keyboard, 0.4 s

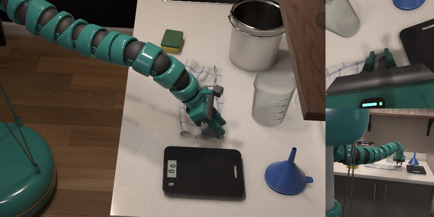R 212 1132 1096, 64 76 -9, -15 0 -99, 28. Camera 2078, 3 70 72, 100 -4 0

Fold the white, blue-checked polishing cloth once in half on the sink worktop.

> a1 f15
